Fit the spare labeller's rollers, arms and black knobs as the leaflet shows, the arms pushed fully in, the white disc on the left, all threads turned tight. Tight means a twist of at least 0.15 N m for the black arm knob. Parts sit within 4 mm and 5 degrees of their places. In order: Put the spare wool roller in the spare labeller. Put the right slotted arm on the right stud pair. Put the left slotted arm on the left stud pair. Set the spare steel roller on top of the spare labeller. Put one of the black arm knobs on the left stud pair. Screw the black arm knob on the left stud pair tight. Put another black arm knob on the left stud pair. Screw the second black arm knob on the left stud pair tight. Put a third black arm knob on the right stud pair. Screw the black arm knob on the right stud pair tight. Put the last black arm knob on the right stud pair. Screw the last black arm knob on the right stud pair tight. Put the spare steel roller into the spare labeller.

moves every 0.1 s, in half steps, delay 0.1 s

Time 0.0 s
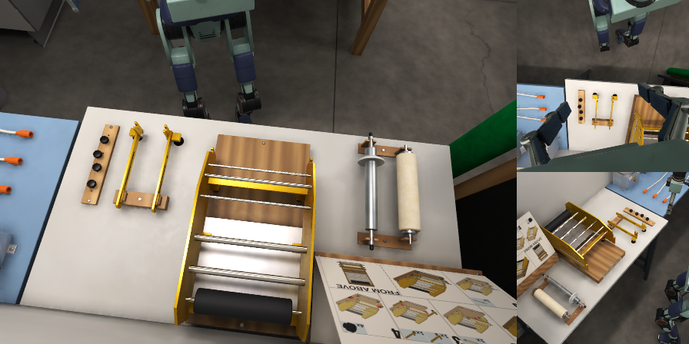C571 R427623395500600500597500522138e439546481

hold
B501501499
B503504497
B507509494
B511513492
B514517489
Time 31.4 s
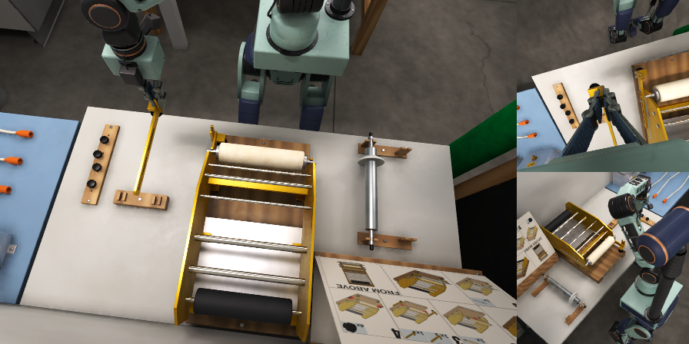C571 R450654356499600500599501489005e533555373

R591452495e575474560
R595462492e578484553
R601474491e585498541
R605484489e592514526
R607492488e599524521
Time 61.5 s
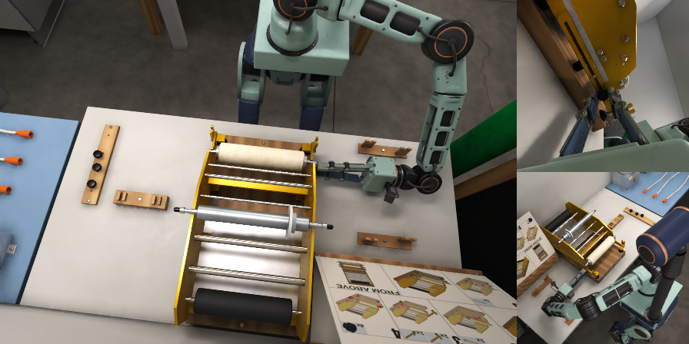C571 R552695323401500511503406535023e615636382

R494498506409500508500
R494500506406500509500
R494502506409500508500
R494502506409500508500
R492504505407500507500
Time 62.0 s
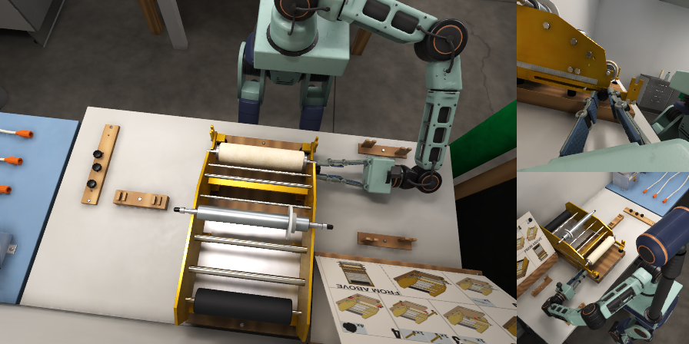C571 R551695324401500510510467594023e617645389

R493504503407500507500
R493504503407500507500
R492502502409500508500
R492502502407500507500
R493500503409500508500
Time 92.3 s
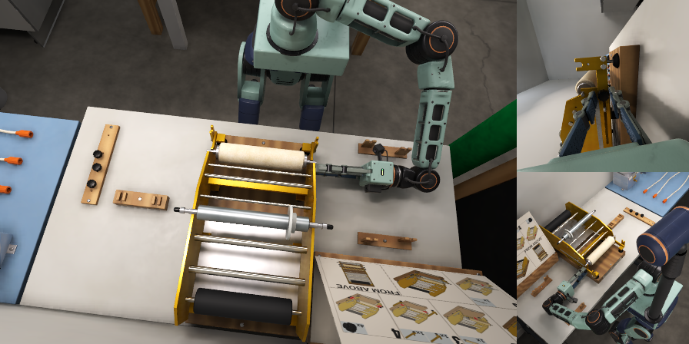C571 R550695324401501511503598520030e617651393

R536460507498500492500e511464519
R521432519495500485500
R508412529494502480500
R494404534495502475500
R469412537492502471500e503382554
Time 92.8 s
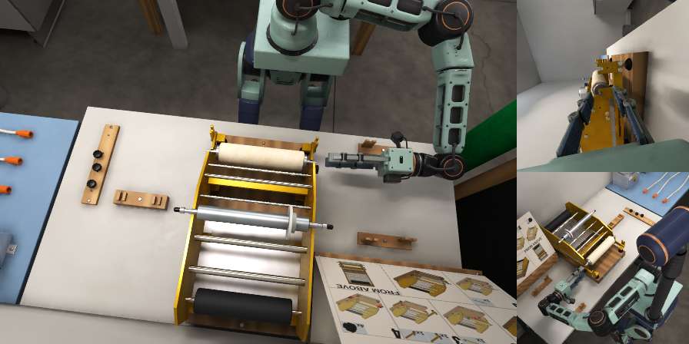C571 R557681327401512511513598517046e620636400

R442426539493502467500e492386552
R418450535493504467500
R403474533493504467500
R396488528493502467500
R394492527495502468500
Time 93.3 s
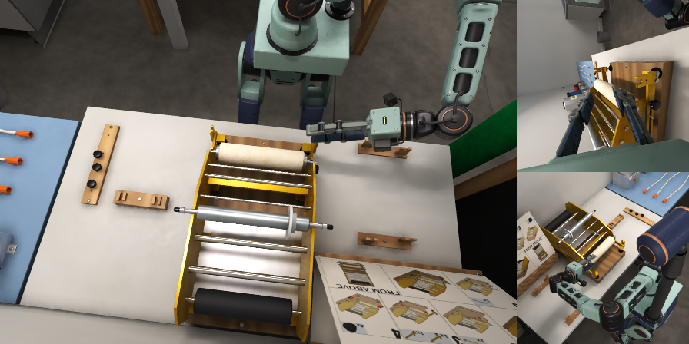C571 R537664338412545511546588509046e615598412

R394496524495502468500e454412487
R394498520493502470500
R393498519493502470500
R394500517495502471500
R391500513494504472500
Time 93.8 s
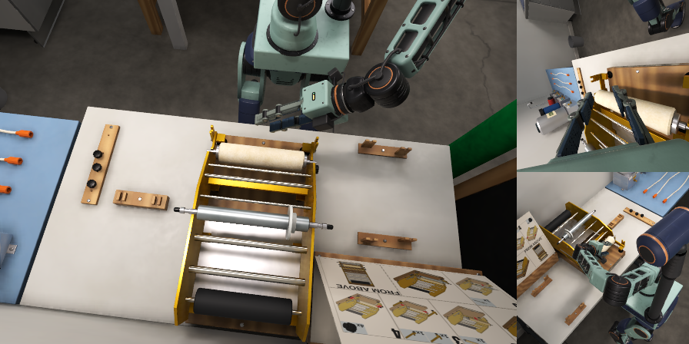C571 R508663345430571509572570503046e597572404

R390502508494504472500
R388504504494502472500
R389504502495502475500
R393504500496502476500e373452454
R398506499495502478500e388472452
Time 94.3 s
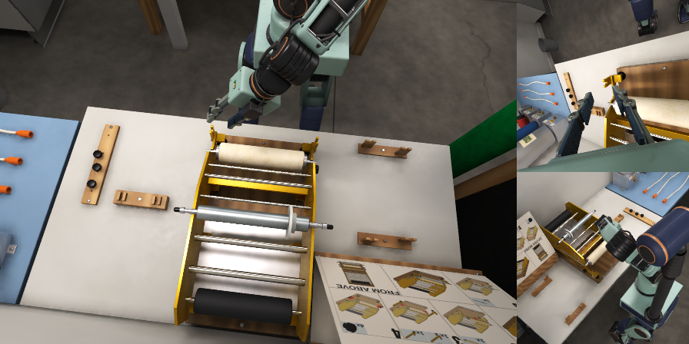C571 R479665347453588507588548498046e563553390

R404506498496502481500e408490450
R410508499496502483500e422504445
R411512497495502485500e426514438
R410518496497502486500e421520437
R411520495497502486500e413524444
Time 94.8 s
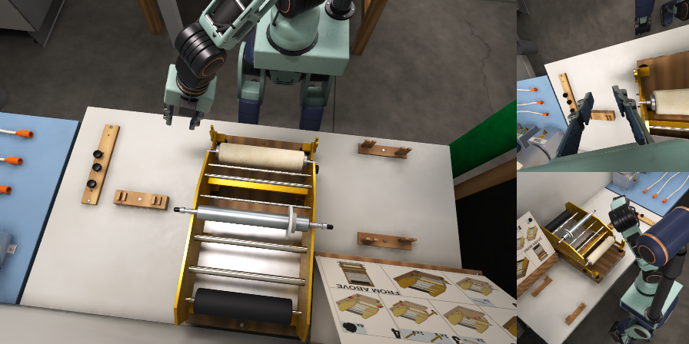C571 R454668347470595505595530494046e539554374

R404524493497502486500
R398530492497502486500
R396534492498502489500
R396534492498502489500
R397534490496502488500e393566467
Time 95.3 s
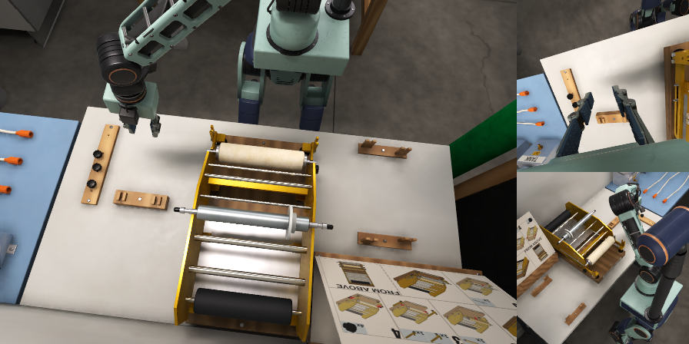C571 R429675345482598504598518492046e517563363

R396534492496504488500
R394536491498504489500
R395534489498502489500
R408532491498502489500
R423526493498502492500
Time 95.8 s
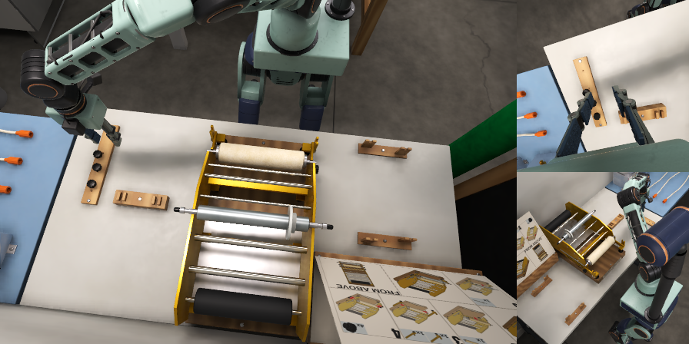C571 R399686343497600502599503489046e480589359

R444518495498502496500
R464512496498502499500
R484504499
R496502500
hold
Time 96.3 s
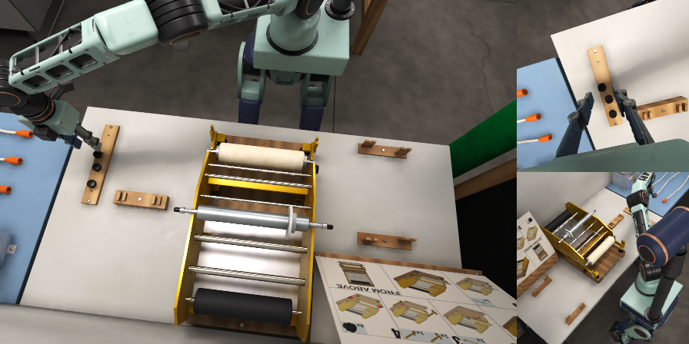C571 R388689342501600501599499488046e471598362

hold
hold
hold
hold
R500522500500500500491
R498546499
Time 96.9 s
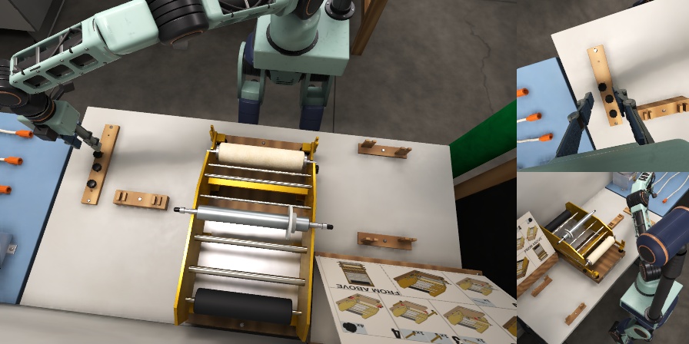C571 R388691342500600501599500488045e471599361

R498558499e493532488
R498556499
R500542500
R499526502
R500512500
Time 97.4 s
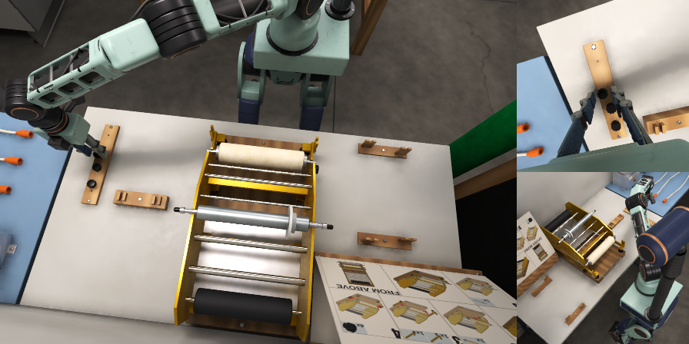C571 R387703342501600501599500488037e469605360

hold
hold
R500500500500500500481
hold
hold
hold
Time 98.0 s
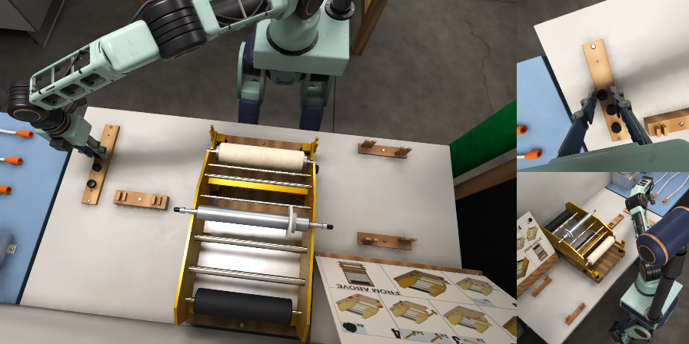C571 R387704342501600501599500488024e469606359

hold
hold
hold
R500500500500500500490
hold
hold
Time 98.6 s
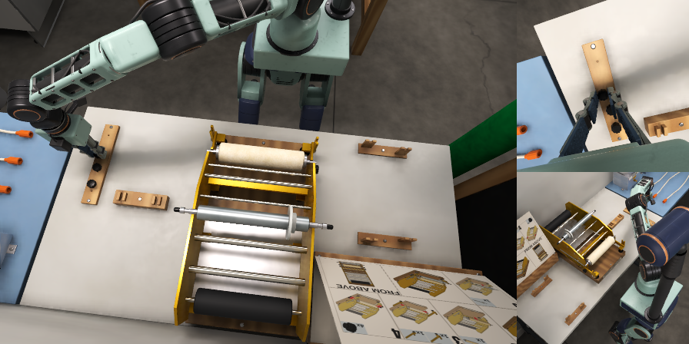C571 R387704342501600501599500488023e469606359

hold
hold
R500472500
R504444500500498500500
R525426502502490501500
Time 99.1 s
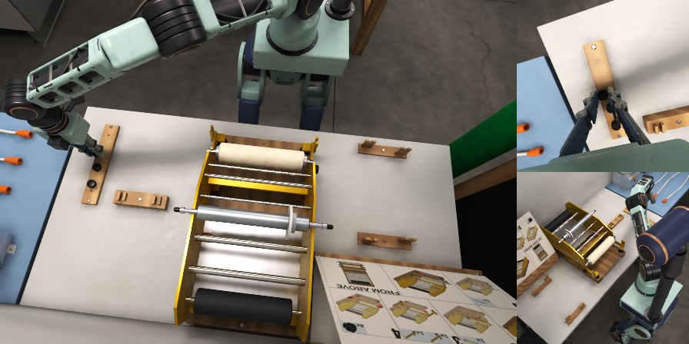C571 R388698342500600501599500489023e470602360

R549426505504480505500
R574438507506470509500
R593452510508462510500e604408486
R602464511511460509500
R602466511511460509500
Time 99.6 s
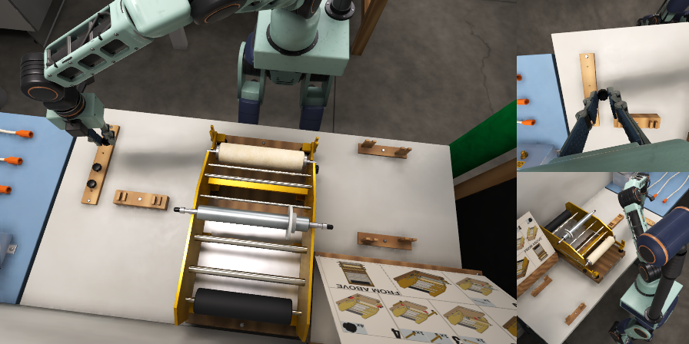C571 R406684343492600504599507514023e488582358

R599464512509460508500
R601464510509460508500
R601464510511460509500
R602466508511460509500e592442552
R602466508511460509500e590448560
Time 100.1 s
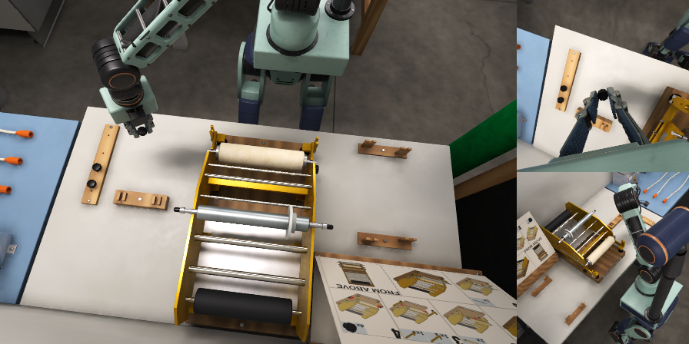C571 R436673346478597506583515554023e520558370

R602468508512458510500e583454570
R603472507516458513500e573462575
R602478504520458513500e552466581
R603482500524454515500
R600486500527454517500
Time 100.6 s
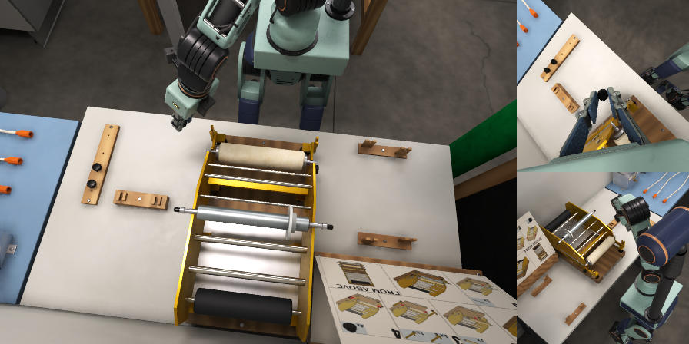C571 R465666347463592509551512585023e538547392

R601490498529454518500
R605492496532454521500
R606492495534452522500
R604492493535452520500
R604496493537454519500
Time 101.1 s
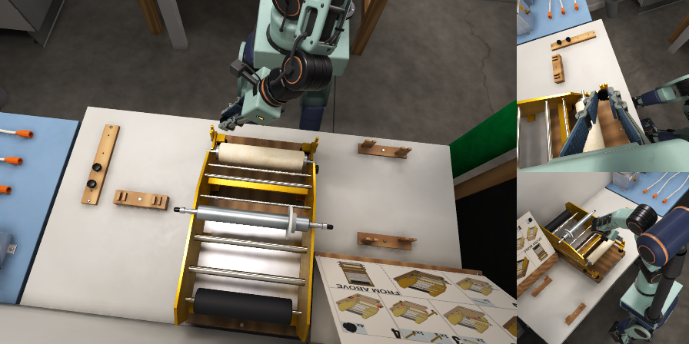C571 R490664346442581513512493599023e545546399

R606498490542456520500e588528478
R608500484547458519500e601540470
R607500481552460519500e599548464
R603504481556462520500e595558459
R602508478561464520500e590568456
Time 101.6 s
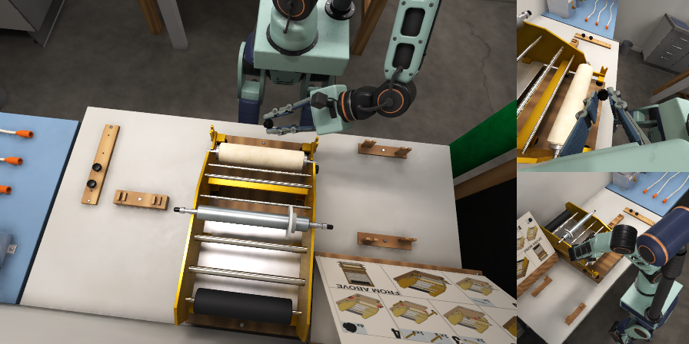C571 R519663342422561516478450584023e568554393

R602508475561468520500e583574456
R597508475561470520500e574576460
R594514473562470518500e567580460
R586520470563470517500e565586466
R572530463566472516500e558594461
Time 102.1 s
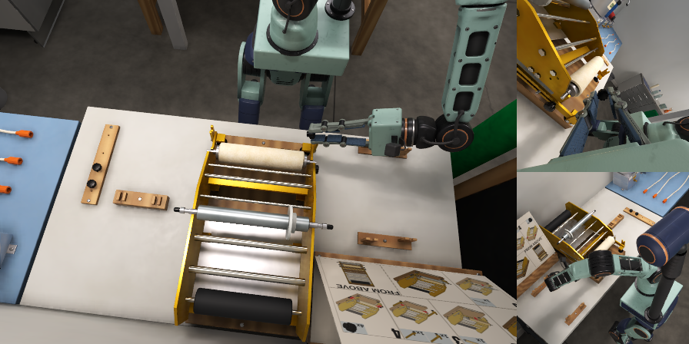C571 R546665335408535517472410534023e590574382

R558542459567476517500e544602450
R540558449568482516500e528610437
R521570445570486514500e515616433
R507578441571488512500e503622433
R500582441569490511500e494626436
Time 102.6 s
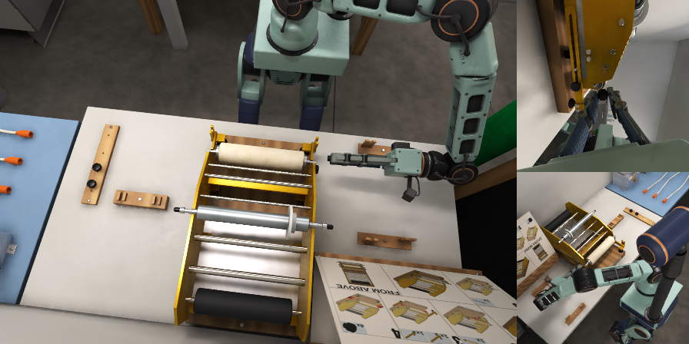C571 R558681321401509513487409462023e601609365

R494576451557494508500e487608451
R486562467539496506500e486580470
R483544482522498502500e491550485
R483528494e495524492
R489514498e496506495
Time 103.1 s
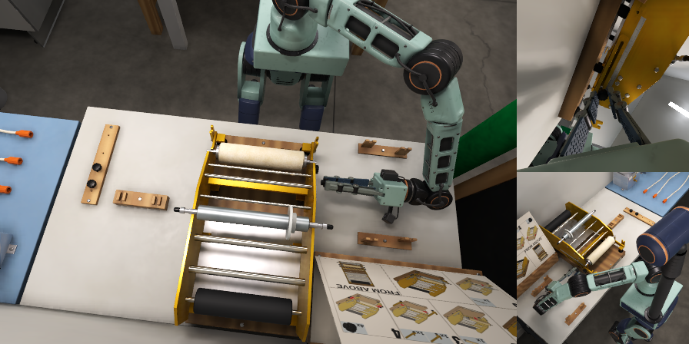C571 R556695313401500512493425434023e599629358

hold
hold
hold
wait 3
R489500502
R481498504
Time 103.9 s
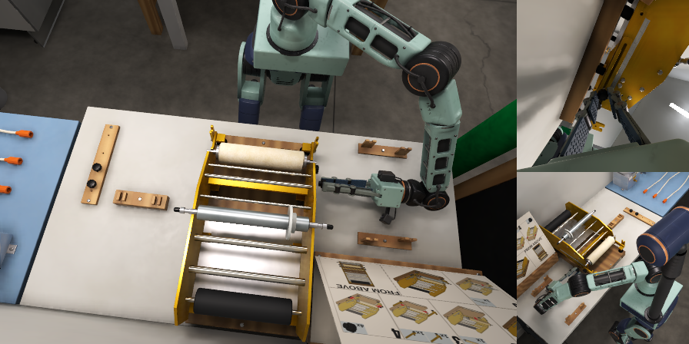C571 R554696313401500512492425434023e598629357

R482498502
R490498501
hold
hold
R497500501
R494500501
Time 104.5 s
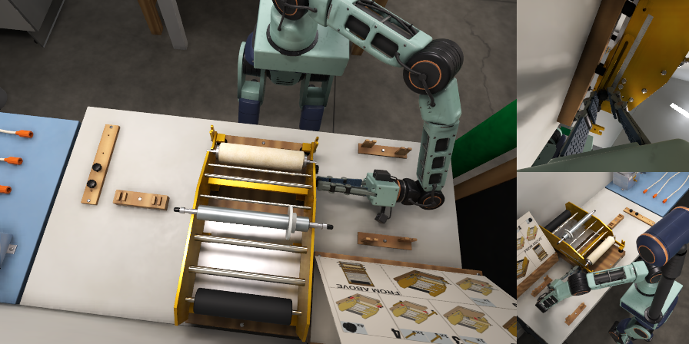C571 R552695314401500512492425434023e598627357

R493500500480500501500
R493500500444500506500
R493500500416500508500
R493500500408500510500
R493498500408500510500
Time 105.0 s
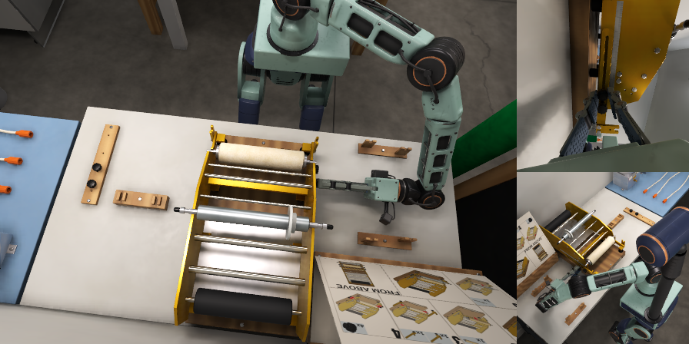C571 R552696313401501511497402483023e601628360

R492498502407500511500
R492496502405500510500
R492496505408502510500
R492498505405502510500
R493502507408502510500
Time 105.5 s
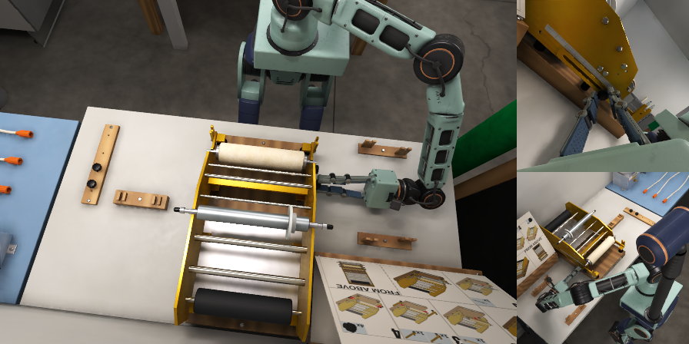C571 R552695313401501511506424564023e606632366

R493502507408502510500
R496504507408502510500
R497504505408502510500
R495504504406500509500
R495504504407500507500
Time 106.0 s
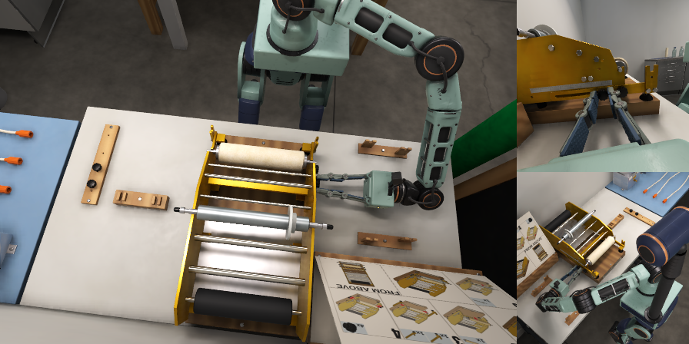C571 R551695313401500511511500599023e609638372

R493504503407500507500
R493502503407500507500
R493502503406500509500
R493502503406500509500
R492500505406500509500
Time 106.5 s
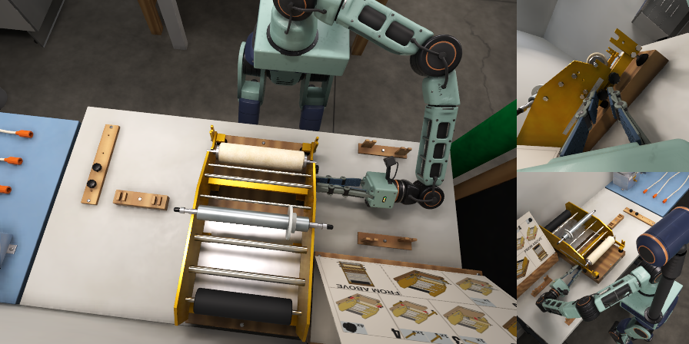C571 R551695313401500511507577563023e612645378

R492500502409500508500
R492500502407502507500
R492500502405502508500
R492500502427500506500
R493500503464500501500
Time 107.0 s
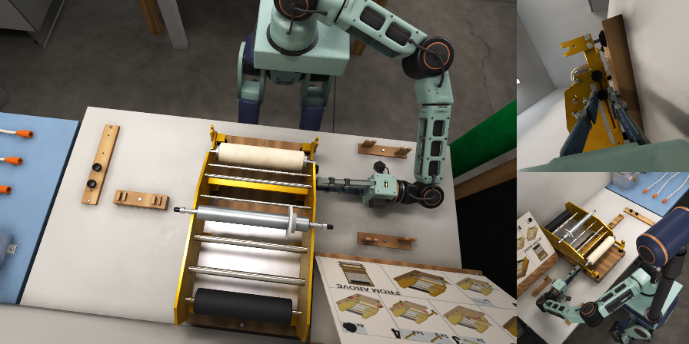C571 R551696313401500511499600492023e613652382

hold
hold
R499500502
R504500500
R506500502
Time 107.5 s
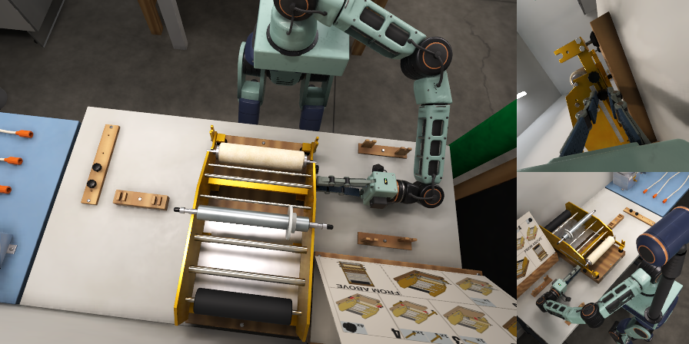C571 R551696313401500511498599484023e613653383

hold
hold
R500500500500500500500
hold
hold
hold
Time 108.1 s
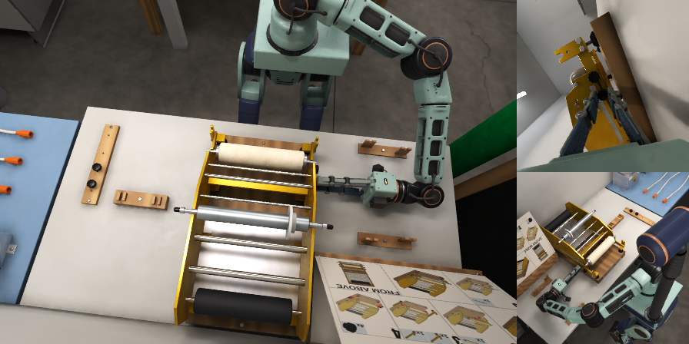C571 R551696313401500511498599484023e613653383

R504500500548500495510
R506500502597500489506
R506500502617500488500e496450473
R500500500619500489500
R497500501619500489500e490462467
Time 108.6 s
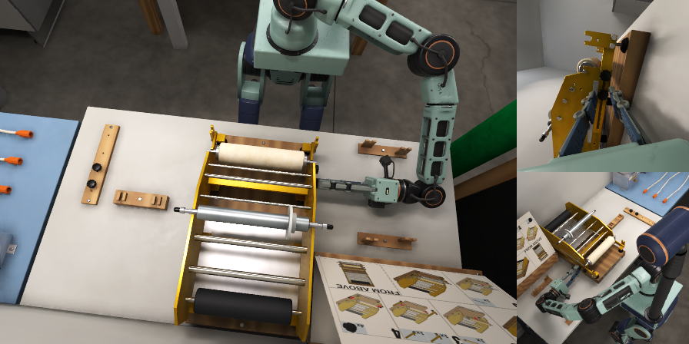C571 R551695313401500511507579560029e612644377

R497500501616500489500
R500500500616500489500
R499498502616502489500
R496500502617502488500e480470468
R498500499616500489500
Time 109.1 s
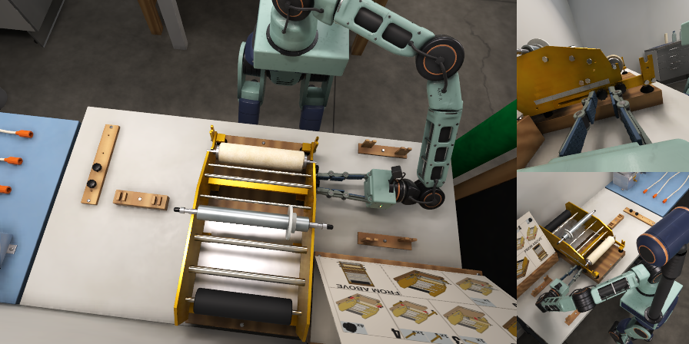C571 R551695313401501512511480597029e607634368

R500500500616500489500
R499500502616500489500
R499500502619500489500e476480470
R500502500619500489500
R500502500615500488500
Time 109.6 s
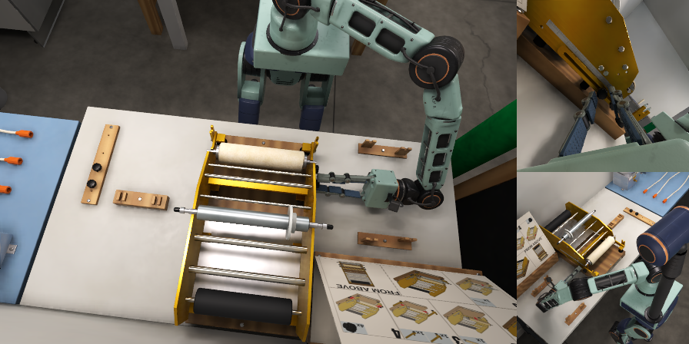C571 R551695314401500511503403524029e600628360

R498500499615500488500
R497498501616500489500e476488478
R499500502606500490500
R500500500566500493500
R500500500525500497500
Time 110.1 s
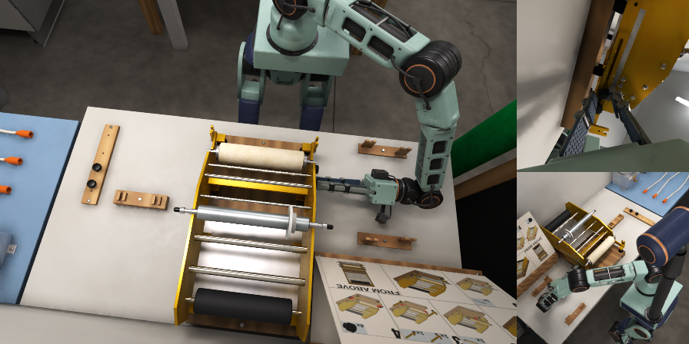C571 R551695314401501511493424435029e594625353

hold
hold
R500500500449500505488
R498500499399500509500
R500500500384500511500
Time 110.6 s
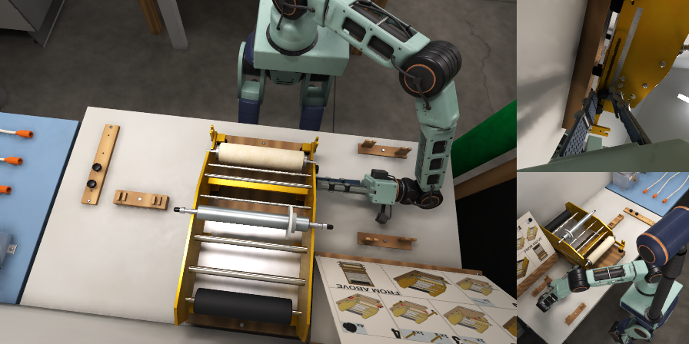C571 R551695313401500511496406466024e596626355

R501502503384502511500e528514530
R502502501381500511500
R502502501384500511500
R501500503384500511492e527518532
R501500503382500510500
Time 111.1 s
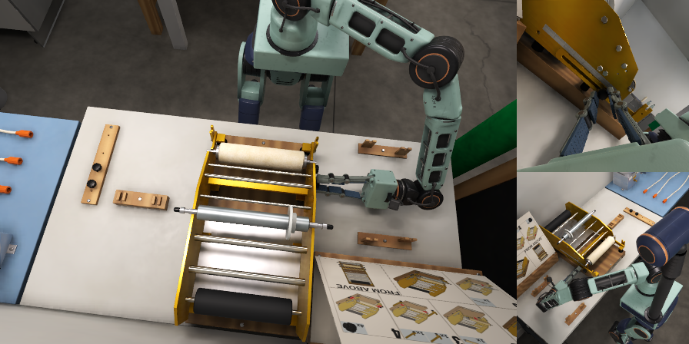C571 R551695313401500511507421561023e602629362

R501500503384500511500
R501500503381500511500
R501498503383500512500e524532540
R501498503384500511500
R502498504381500511500
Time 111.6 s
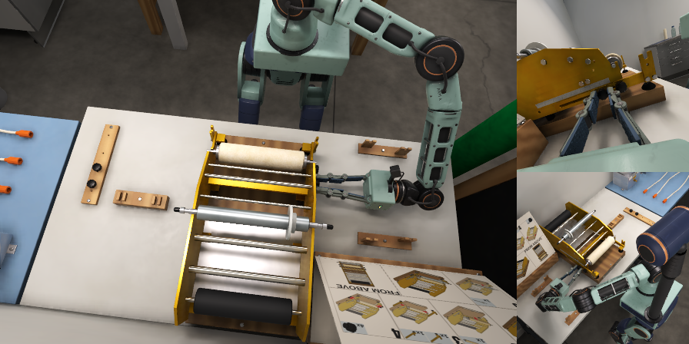C571 R551696313401501511511530595022e610638372

R501498506381500511500e519542536
R501498506383500512500
R501500506383502512500
R501500506385502512500
R501500506391502511500e503546528
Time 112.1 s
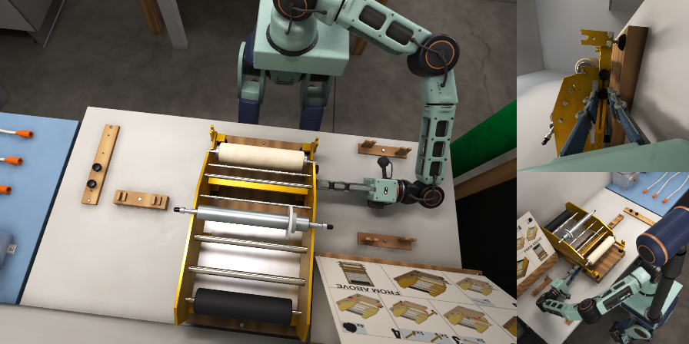C571 R551696313401500510502599513022e613649381

R501500506432502506500
R501500506483502501510
R501500506548502495507
R500500504595502490500
R500500500615500488500e496454473
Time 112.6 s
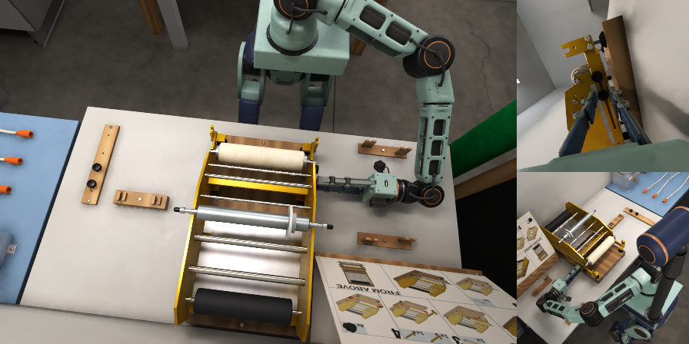C571 R551695314401500511502598519030e613648381

R500500500619500489500
R500500500616500489500
R498500499617500488500e487462465
R498500499616500489500
R499498502616500489500
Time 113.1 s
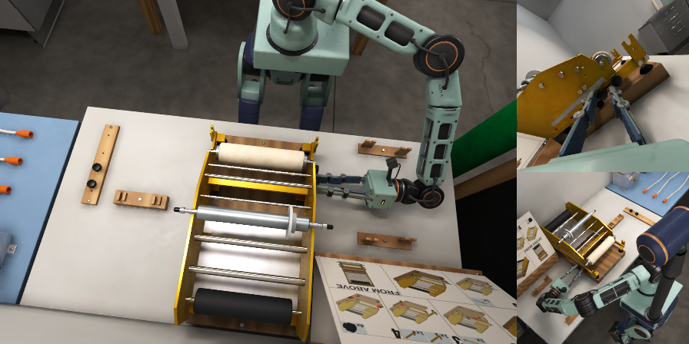C571 R551696313401500511511525596030e610637372

R501500503619502489500e478470464
R500500500618500490500
R498500499616500489500
R499500502616500489500e478480471
R500502500619500489500
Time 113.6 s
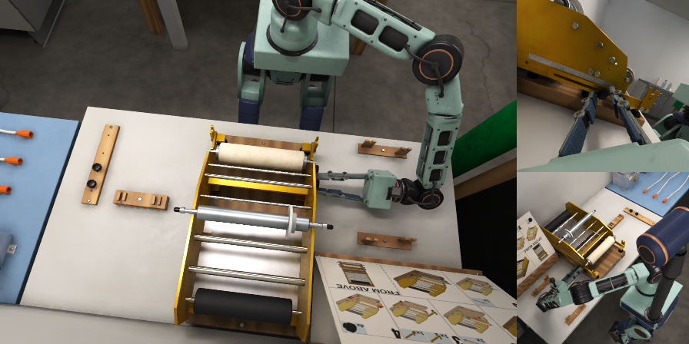C571 R551696313401500511507423564030e603630363

R500500500616500489500
R498500499615500488500
R499500502616500489500
R500500500616500489500e476492475
R500502500611500491500
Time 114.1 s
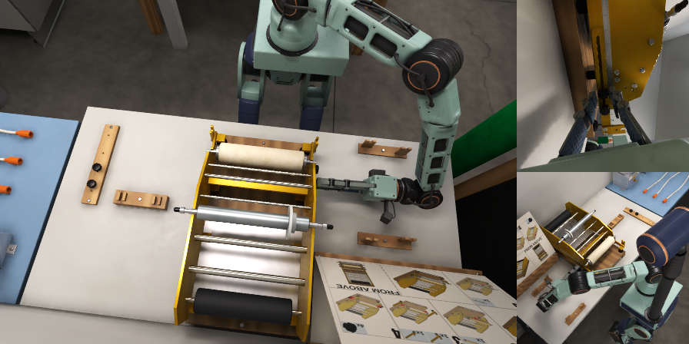C571 R551695313401500511495409459030e596626355

R500500500568500494500
hold
hold
hold
R500500500449500505488
